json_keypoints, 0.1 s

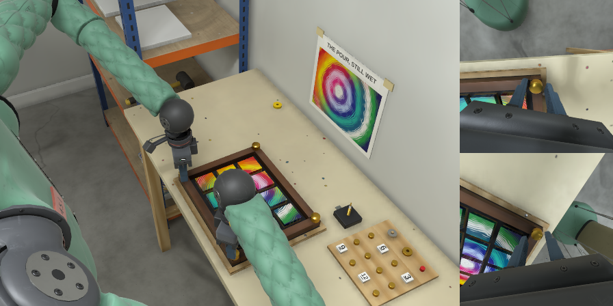R 491 -31 72, 0 0 -100, -80 -61 0, 35. L 509 277 46, 0 0 -100, 34 94 0, 35. Base. Camera 144 -590 1029, 37 61 -70, 85 -52 -1
{"right": {"points": [490.3, -30.4, 192.0, 512.5, -14.3, 72.0, 469.0, -47.4, 72.0]}, "left": {"points": [508.6, 277.5, 166.3, 518.2, 303.3, 46.3, 499.3, 251.6, 46.3]}, "base": [0.0, 0.0, 0.000]}

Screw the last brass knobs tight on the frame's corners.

{"right": {"points": [499.5, -45.1, 224.5, 521.5, -29.1, 104.5, 478.0, -62.3, 104.6]}, "left": {"points": [508.8, 278.3, 165.9, 506.2, 305.6, 45.9, 511.4, 250.8, 45.9]}}
